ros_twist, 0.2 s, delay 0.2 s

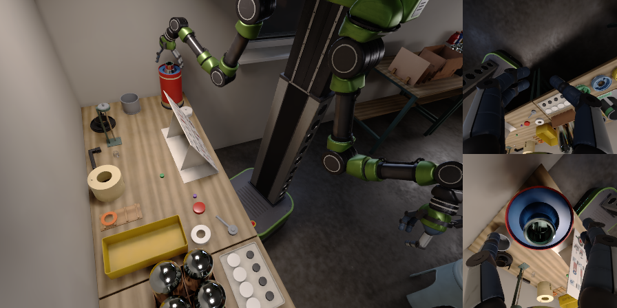R 207 -709 287, 0 0 -100, -61 79 0, 126, tips 0 -75 145, 12 74 146, -12 74 146. L 163 665 354, 0 0 -100, 82 57 0, 32, tips 0 25 145, 12 -24 146, -12 -24 146. Base. Camera 859 510 1041, -49 -46 -74, -76 64 11

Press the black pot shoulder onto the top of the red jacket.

right_twist: {linear: {x: 0.000, y: 0.000, z: 0.000}, angular: {x: 0.00, y: 0.00, z: 0.00}}
right_gripper: {position: 0.126}
right_thumb: {thumb_x: 0.000, thumb_y: 0.000, thumb_z: 0.000}
right_index: {index_x: 0.000, index_y: 0.000, index_z: 0.000}
right_middle: {middle_x: 0.000, middle_y: 0.000, middle_z: 0.000}
left_twist: {linear: {x: 0.000, y: 0.000, z: 0.000}, angular: {x: 0.00, y: 0.00, z: 0.00}}
left_gripper: {position: 0.032}
left_thumb: {thumb_x: 0.000, thumb_y: 0.000, thumb_z: 0.000}
left_index: {index_x: 0.000, index_y: 0.000, index_z: 0.000}
left_middle: {middle_x: 0.000, middle_y: 0.000, middle_z: 0.000}
cmd_vel: {linear: {x: 0.000, y: 0.000}, angular: {z: 0.00}}
